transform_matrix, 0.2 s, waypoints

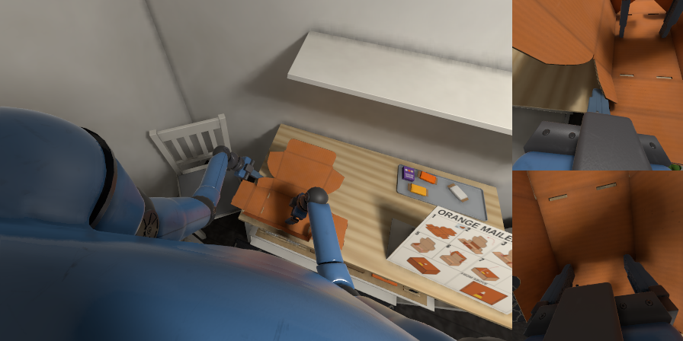R 417 -18 18, 0 23 -97, 100 -2 0, 93. L 512 176 38, 14 -73 -66, -97 2 -23, 0. Base. Camera 88 26 901, 46 18 -87, 37 -93 0
right matrix: 0.020 1.000 0.005 0.417 0.972 -0.020 0.235 -0.018 0.235 0.000 -0.972 0.018; gripper: 0.093
left matrix: -0.187 -0.972 0.141 0.512 -0.678 0.024 -0.735 0.176 0.711 -0.233 -0.664 0.038; gripper: 0.000
base: 0.000 0.000 0.000

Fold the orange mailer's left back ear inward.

right matrix: 0.020 1.000 0.002 0.416 0.971 -0.020 0.238 -0.018 0.238 -0.003 -0.971 0.006; gripper: 0.094
left matrix: -0.225 -0.951 0.210 0.480 -0.723 0.018 -0.691 0.159 0.653 -0.307 -0.692 0.050; gripper: 0.001
